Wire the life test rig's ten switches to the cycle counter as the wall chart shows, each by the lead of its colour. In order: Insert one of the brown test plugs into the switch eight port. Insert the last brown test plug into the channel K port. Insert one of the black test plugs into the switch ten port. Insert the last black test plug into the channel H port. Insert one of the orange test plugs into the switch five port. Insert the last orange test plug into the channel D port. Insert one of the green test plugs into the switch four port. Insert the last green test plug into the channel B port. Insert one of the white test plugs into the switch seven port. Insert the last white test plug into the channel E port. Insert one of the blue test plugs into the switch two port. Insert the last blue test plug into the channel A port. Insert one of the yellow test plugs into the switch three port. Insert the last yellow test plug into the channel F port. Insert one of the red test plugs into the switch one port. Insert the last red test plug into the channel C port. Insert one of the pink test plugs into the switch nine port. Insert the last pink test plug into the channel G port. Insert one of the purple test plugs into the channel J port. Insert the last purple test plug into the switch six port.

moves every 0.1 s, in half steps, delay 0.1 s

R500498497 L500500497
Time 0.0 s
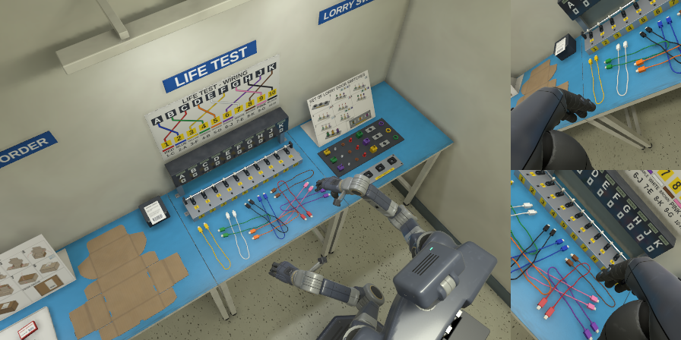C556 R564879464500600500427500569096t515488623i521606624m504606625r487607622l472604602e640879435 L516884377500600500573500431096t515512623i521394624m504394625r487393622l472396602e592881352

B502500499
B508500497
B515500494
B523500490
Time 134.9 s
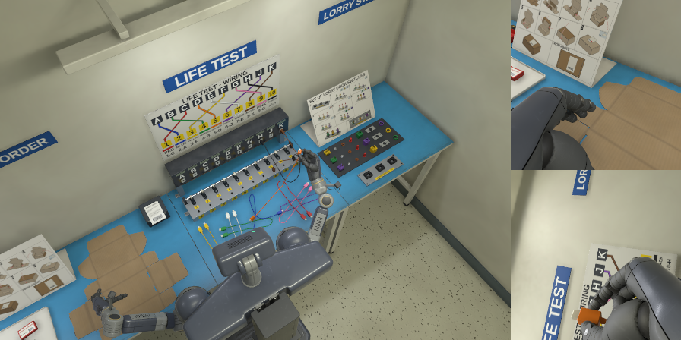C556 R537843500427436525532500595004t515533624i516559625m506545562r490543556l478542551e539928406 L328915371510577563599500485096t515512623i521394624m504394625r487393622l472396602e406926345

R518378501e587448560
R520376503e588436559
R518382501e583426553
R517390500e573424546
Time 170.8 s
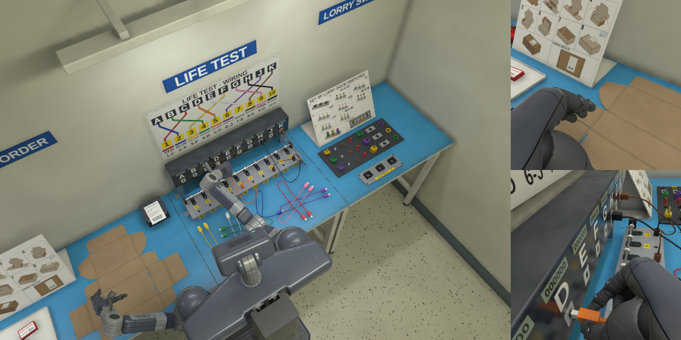C556 R438916532469576557587498549001t515534624i516557625m507545563r490542556l478541551e485903439 L327915371510577563599500485096t515512623i521394624m504394625r487393622l472396602e406926345

R499496504
hold
hold
hold
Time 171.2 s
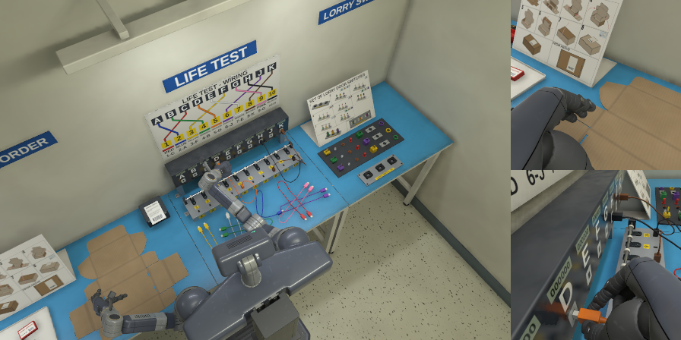C556 R437916533470576557588498548001t514535624i516557625m507545563r490542556l478541551e484902440 L327915371510577563599500485096t515512623i521394624m504394625r487393622l472396602e406926345

R496498504500504500500
R493498507500506500500
hold
hold
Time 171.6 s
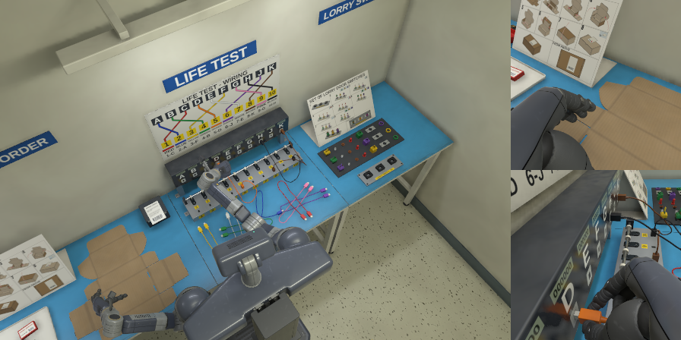C556 R437916534472576558589498546001t514535624i516557626m507545563r490542556l478541551e482900441 L328915371510577563599500485096t515512623i521394624m504394625r487393622l472396602e406926345

hold
R493500504501506501500t505524490i505475488
R487500507501512501500t506530486i507469483r499501500l500501500
R483498509500514500500
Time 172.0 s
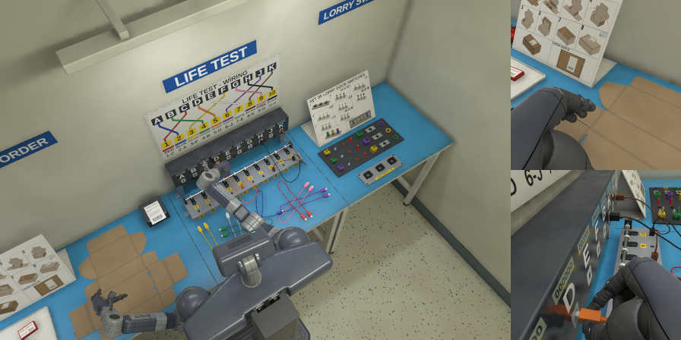C556 R436916534473576559590498543001t513535623i516557626m507545563r490542556l478541551e481898441 L328915371510577563599500485096t515512623i521394624m504394625r487393622l472396602e406926345

R480498512500514500500t507530486i507467482
R480498514501512501500
R482498513501508501500t508528487i507467482
R485496510t507528487i507466482
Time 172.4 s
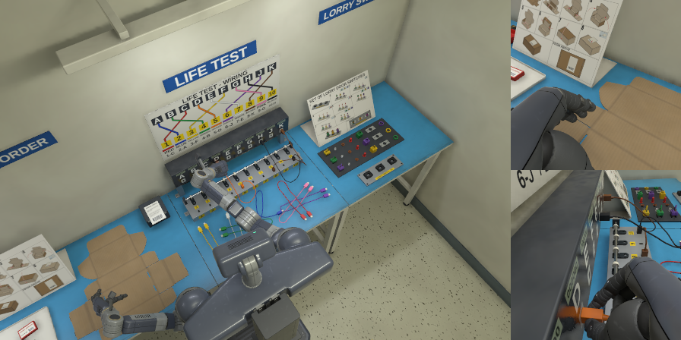C556 R435916535481577561595497532000t512538622i516559626m507545563r489543556l478542551e475889443 L328915371510577563599500485096t515512623i521394624m504394625r487393622l472396602e407926345

R487498510
R487498510501496504500
hold
R489498509501496501500
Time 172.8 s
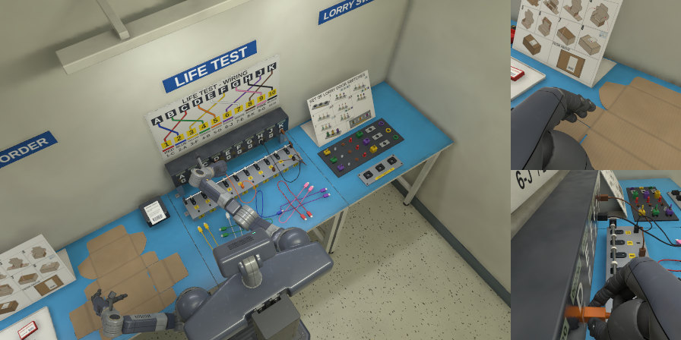C556 R434915536482577562595498530000t509541621i515561626m507545563r489543556l478542551e474886444 L328915371510577563599500485096t515512623i521394624m504394625r487393622l472396602e406926345

hold
hold
R496500507503486503500t507519492i505472488
R503500503503476503500t503507498i502490497
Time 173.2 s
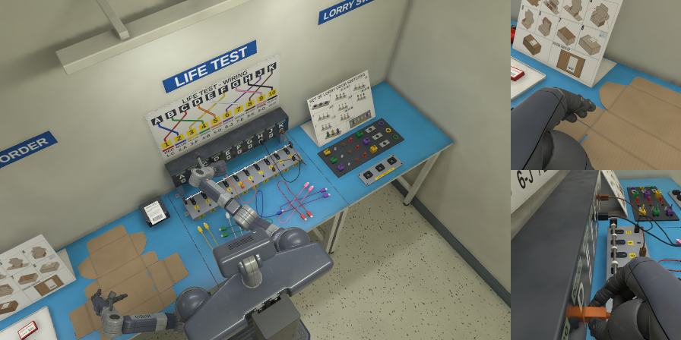C556 R434915536482577561595498531000t509541621i515561626m507545563r489543556l478542551e474886444 L328915371510577563599500485096t515512623i521394624m504394625r487393622l472396602e406926345

R509500503501472501500t500499500i500501500
R510500501500474500500t499498500i499502500
R511500500500486500500t499497500i499503500
Rt500497500i500503500
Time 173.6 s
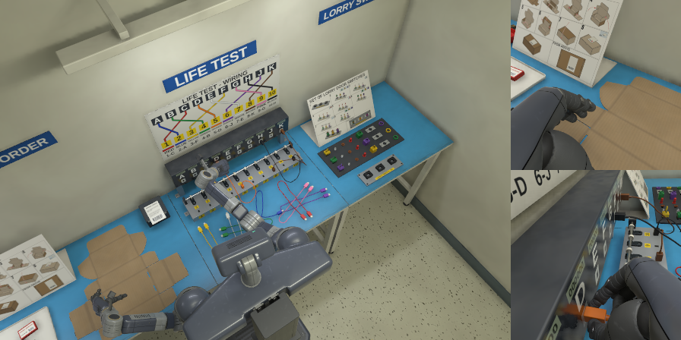C556 R434915535471576557588498547001t509538622i515563627m507545563r489543556l478542551e481898441 L327915371510577563599500485096t515512623i521394624m504394625r487393622l472396602e406926345

Rt503492501i500504499m500501503r500498503l501498503
Rt506491502i500502499m500499504r501497504l500499503
Rt506492502m500499508r500498506l500499504
Rt503497501
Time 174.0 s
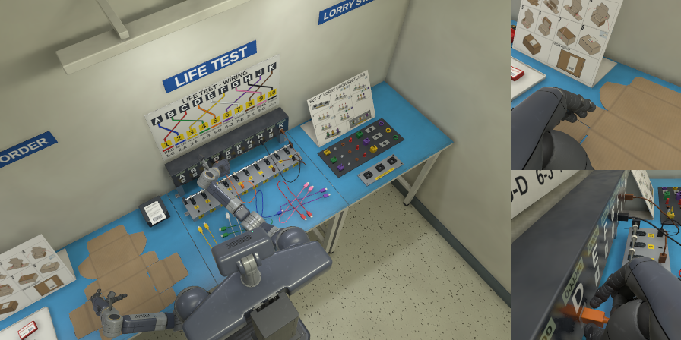C556 R435916536470576557587498549010t512531623i515567626m507545565r490541559l478541553e482899441 L327915371510577563599500485096t515512623i521394624m504394625r487393622l472396602e406926345

R503498497i500499500m500501504r500500503l501498504
R506488491m500500502r500500502
R511476483m500500502r500500502l501499503
R519468469m499499503r500500502
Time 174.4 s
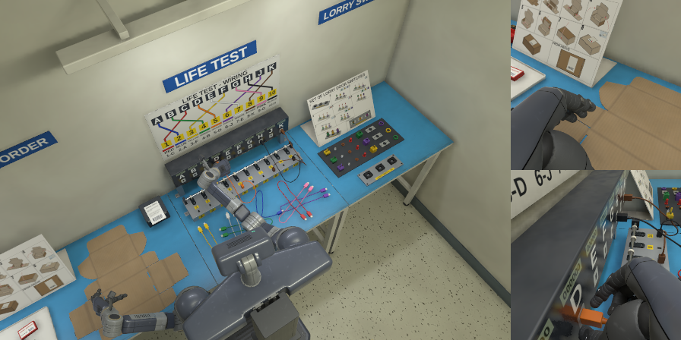C556 R436915535470576557587498549013t515527624i515566626m507544571r490540563l478539558e482899441 L327915371510577563599500485096t515512623i521394624m504394625r487393622l472396602e406926345

R532464453500498500500m499500502r500500502
R545468432500494500500
R556480415500488500500
R563496407500476500500
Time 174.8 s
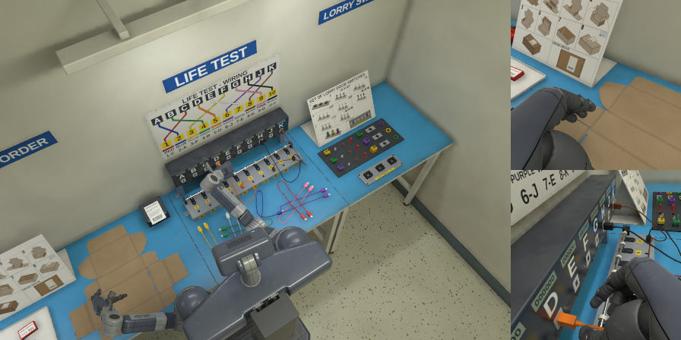C556 R442907524468576556586498551012t515528624i515566626m506543574r490540566l479539559e487907436 L327915371510577563599500485096t515512623i521394624m504394625r487393622l472396602e406926345

R560512405500464500500
R549526402499454499500
R532534399499448499500
R516538401499446501500
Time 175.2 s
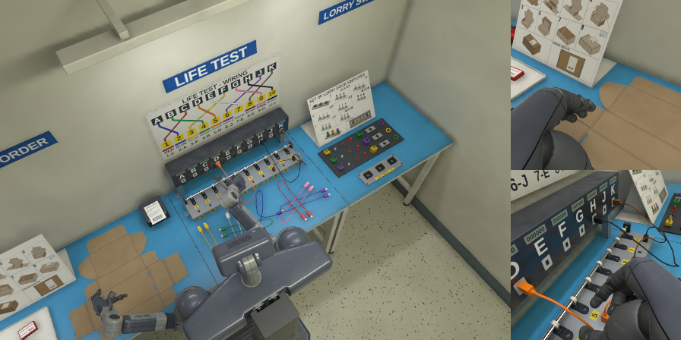C556 R453909503455576546570498571012t515528624i515566626m506543574r490540566l479539559e502923421 L327915371510577563599500485096t515512623i521394624m504394625r487393622l472396602e406926345

R506540402499444501500
R499542404499442499500
R492544405500442500500
R489548405499444501500
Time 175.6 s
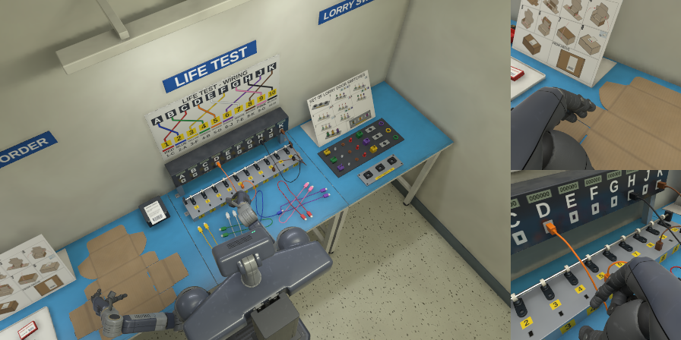C556 R454919480440577522534499594012t515528624i515566626m506543574r490540566l479539559e519930400 L327915371510577563599500485096t515512623i521394624m504394625r487393622l472396602e406926345

R491554410499448501500
R491568421499454501500
R492578436499462501500
R497576463500476500500
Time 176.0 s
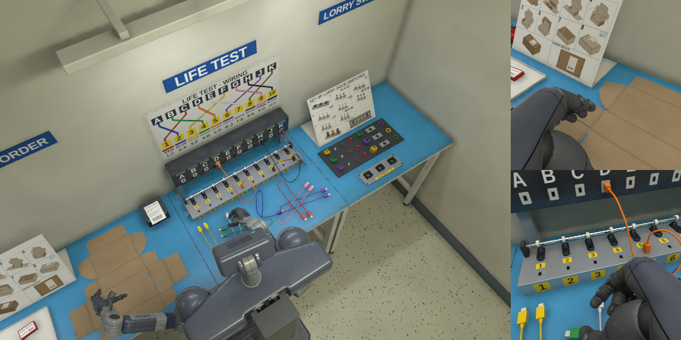C556 R451931459436577497494500600012t515528624i515566626m506543574r490540566l479539559e531929381 L327915371510577563599500485096t515512623i521394624m504394625r487393622l472396602e406926345

R500568486500488500500
R501552496
R503536497
R501518499500500500500
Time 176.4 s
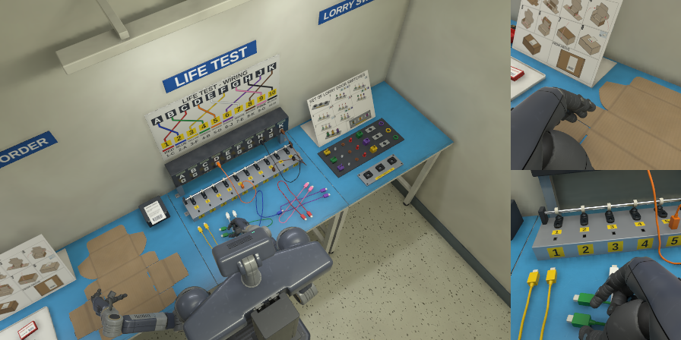C556 R450946454437576489482500598012t515528624i515566626m506543574r490540566l479539559e535926374 L327915371510577563599500485096t515512623i521394624m504394625r487393622l472396602e406926345

hold
R503498500
hold
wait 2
R487504504500492500500
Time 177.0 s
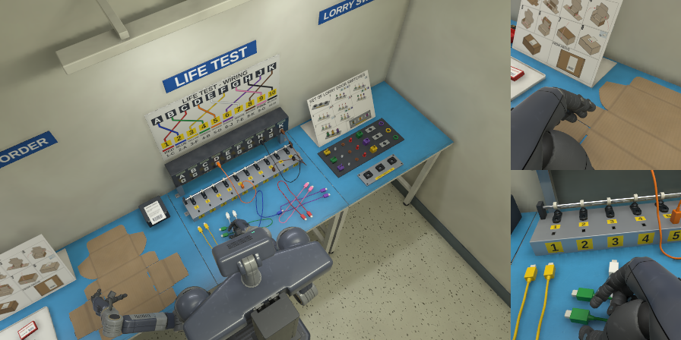C556 R450949454437576489482500598012t515528624i515566626m506543574r490540566l479539559e535926373 L327915371510577563599500485096t515512623i521394624m504394625r487393622l472396602e406926345

R473510510500484500500
R472518512500486500500
R479524507500490500500
R490524504
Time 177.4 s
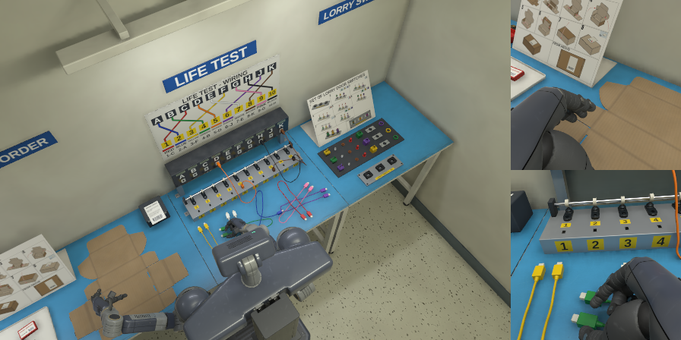C556 R445951455438577483474500597012t515528624i515566626m506543574r490540566l479539559e532928378 L327915371510577563599500485096t515512623i521394624m504394625r487393622l472396602e406926345

R500520500
R501516499
R501512499
hold
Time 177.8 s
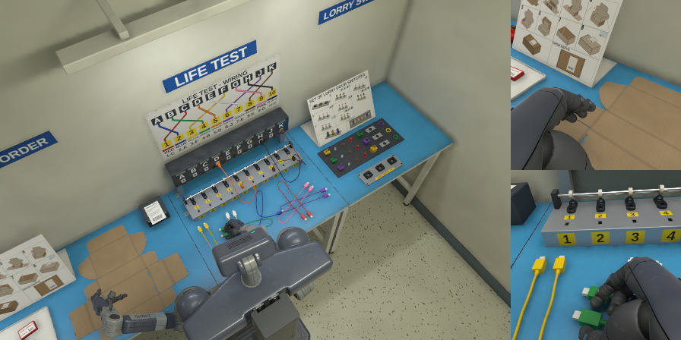C556 R443956456438577482472500596012t515528624i515566626m506543574r490540566l479539559e532928379 L327915371510577563599500485096t515512623i521394624m504394625r487393622l472396602e406926345

R503502500
hold
hold
Rt500502500i500497500
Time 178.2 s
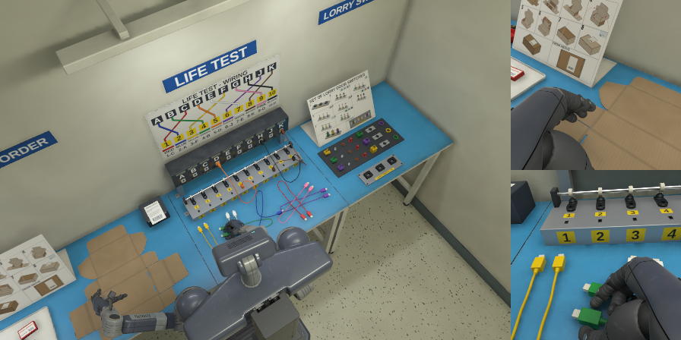C556 R443957456438577482472500596012t515528624i515566626m506543574r490540566l479539559e532928379 L327915371510577563599500485096t515512623i521394624m504394625r487393622l472396602e406926345

Rt500504500i500494500
hold
Rt499504500i500494500
Rt500504500i501494500
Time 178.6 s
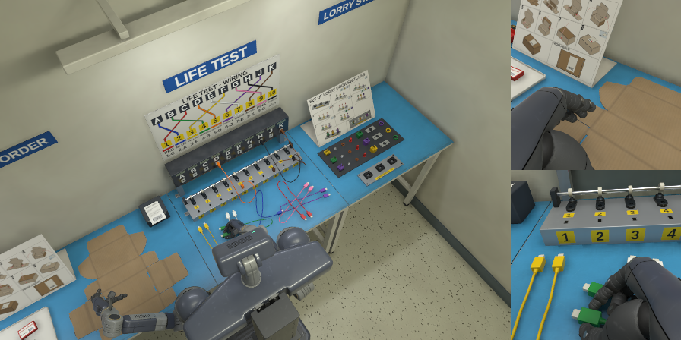C556 R443957456438577482472500596007t516530624i515561626m506544574r490540566l479539559e532928379 L327915371510577563599500485096t515512623i521394624m504394625r487393622l472396602e406926345

Rt499501500i500497499
Rt500507498i501491497m500500499r500500499l500500499
Rt501514495i502486494m501500497r500500497l501500497
Rt501510497i502490497
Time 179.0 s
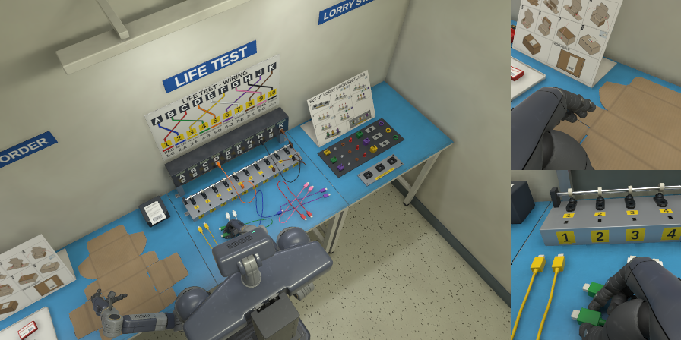C556 R443957456438577482472500596005t516531624i516559625m506544573r490540565l479539558e532928379 L327915371510577563599500485096t515512623i521394624m504394625r487393622l472396602e406926345

Rt500508498i501493498m500500497r500500497
Rt500507498i501494498m500500497r500500497l501500498
Rm500500497l500500498
Rm500500497r500500497l500500498
Ri501493498m500500497r500501497l500500498
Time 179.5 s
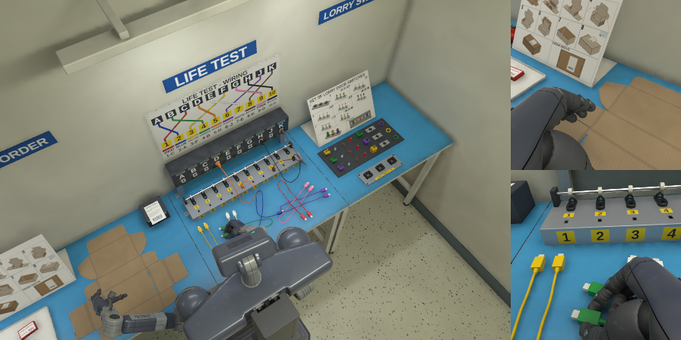C556 R443957456438577482472500596005t516531624i516559625m507544569r490540561l479539555e532928379 L327915371510577563599500485096t515512623i521394624m504394625r487393622l472396602e406926345

R501498499
R501488499m500500497r500501498l500501498
R503474500
R507456501
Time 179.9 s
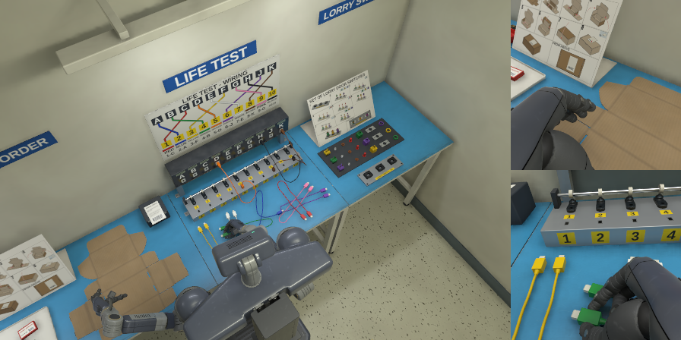C556 R443955456438577482472500596005t515531624i516559626m507544566r490541558l479540553e532928379 L327915371510577563599500485096t515512623i521394624m504394625r487393622l472396602e406926345

R511438503499498504500m500501499r500501499l500501499
R526420511490496516500
R543404517483494528500
R553402521478490540500t501509498i501491497m500500499r499501499l500501500
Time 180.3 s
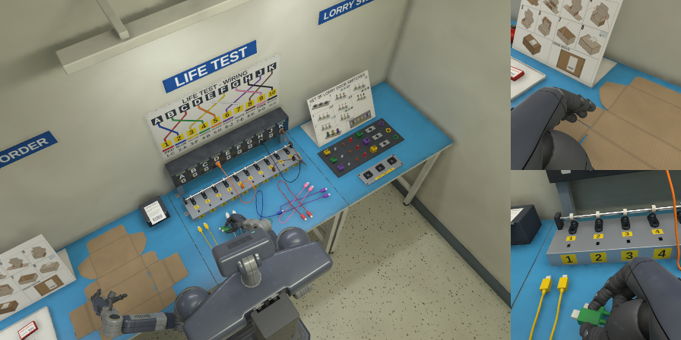C556 R447940457433570477470502596006t515531624i516559626m507545564r490542557l478541552e530929381 L327915371510577563599500485096t515512623i521394624m504394625r487393622l472396602e406926345

R555408523474488547500t501511497i502489496
R553414521474486550500t501512497i502488496
R547416518474486550500t501514496i502486495m500500499
R538418515474488550500t502516495i503485495r500501499l501500499
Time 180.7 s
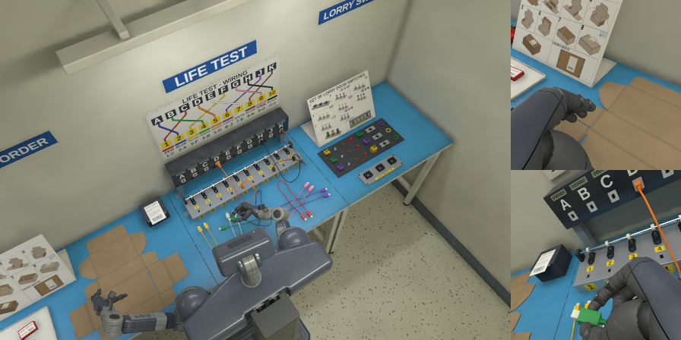C556 R458918461416537460460508591005t515532624i516559625m507545563r489542556l478542551e524930386 L327915371510577563599500485096t515512623i521394624m504394625r487393622l472396602e406926345

R531422514472488548500i503484494
R526422511472486548500
R521420510474488550500
R518416507474488550500t502514496i502486495
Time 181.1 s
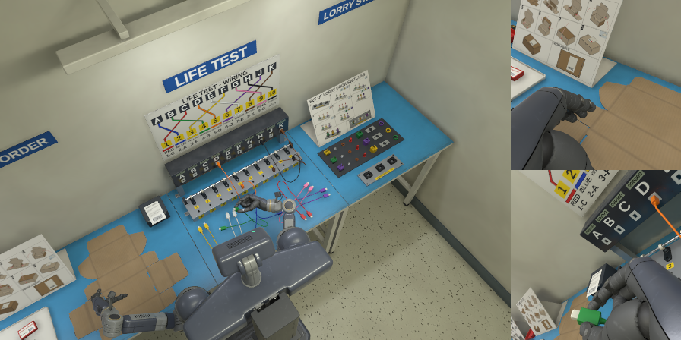C556 R464899464414495449449509585005t516532624i516559625m507545563r490543556l478542551e520930395 L327915371510577563599500485096t515512623i521394624m504394625r487393622l472396602e406926345

R514412506472488548500t502513496i502488495
R513406504472488548500t502511497i501489496
R511396503474488547500t501509497i500491497
R510388504476490541500t502511497i501489497
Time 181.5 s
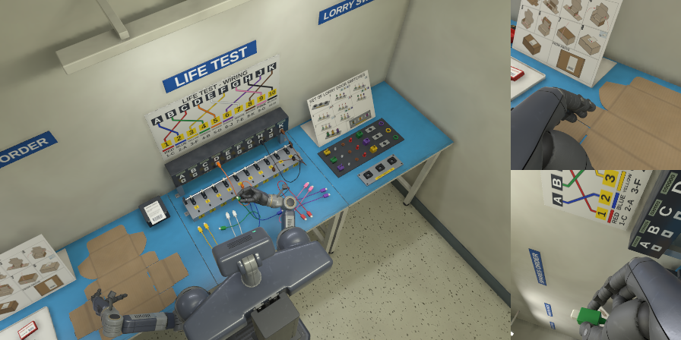C556 R468877465429455447438504579005t516532624i516559625m507545563r490543556l478542551e519930399 L327915371510577563599500485096t515512623i521394624m504394625r487393622l472396602e406926345

R509382503482492533500t501513496i502487496
R510380501489496520500t502514496i503485495
R510376501t502516495i503484494
R511376503t501514495i502485494
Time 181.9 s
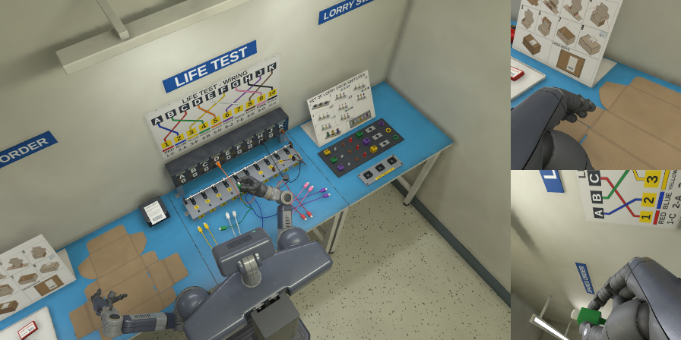C556 R470849466442436449434500575005t516532624i516559626m507545563r490543556l478542551e516929406 L327915371510577563599500485096t515512623i521394624m504394625r487393622l472396602e406926345

R511376503t501509498i501490497
R511376503t501507498i501492497
R510376501t501508498e491446606
R508380500
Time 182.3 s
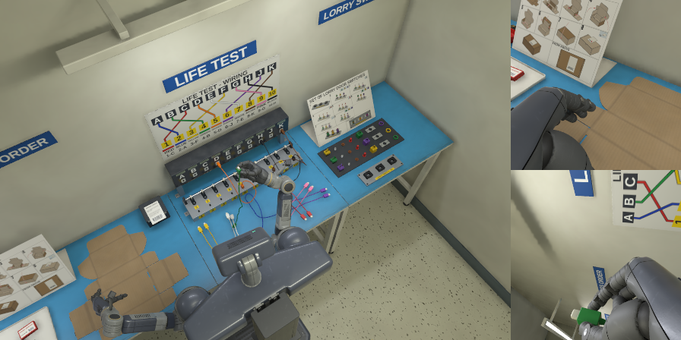C556 R472822467442436449434500575005t516532624i516559625m507545563r490543556l478542551e512922427 L327915371510577563599500485096t515512623i521394624m504394625r487393622l472396602e406926345

R510390501t501510497i501491497
R508410500t501512496i502489496
R507434499t501511497i502490497
R506462500t500508498i501491498
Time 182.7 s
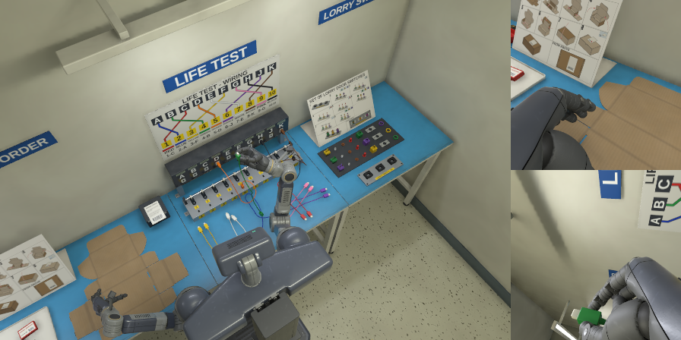C556 R473799467442436449434500575005t516532624i516559625m507545563r490543556l478542551e511908447 L327915371510577563599500485096t515512623i521394624m504394625r487393622l472396602e406926345

Rt500506498i500493498
Rr500500501l500500501
R503500497i501492497m500500501
Ri501493498
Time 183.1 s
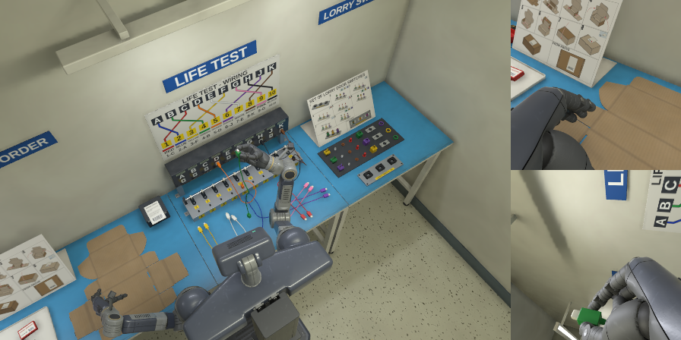C556 R473796467442436450434500575006t516531624i516559625m507545563r490543556l478542551e511904451 L327915371510577563599500485096t515512623i521394624m504394625r487393622l472396602e406926345

hold
hold
hold
hold
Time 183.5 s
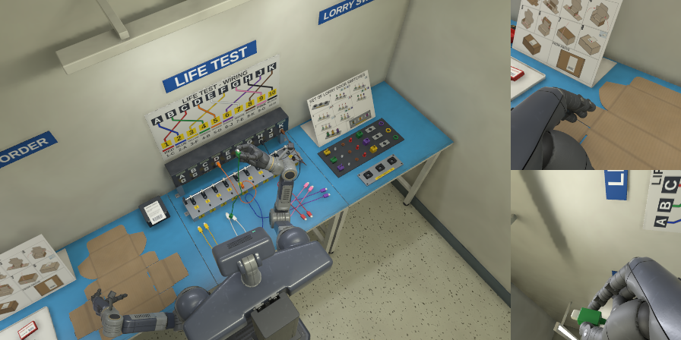C556 R473796467442436450434500575005t516532624i516559626m507545563r490543557l478542551e511904451 L327915371510577563599500485096t515512623i521394624m504394625r487393622l472396602e406926345

hold
hold
hold
hold
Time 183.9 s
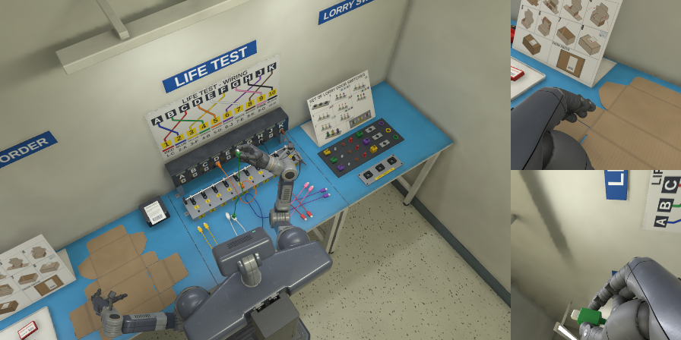C556 R473796467442436450434500575005t516532624i516559626m507545563r490543557l478542551e511904451 L327915371510577563599500485096t515512623i521394624m504394625r487393622l472396602e406926345

hold
hold
hold
hold
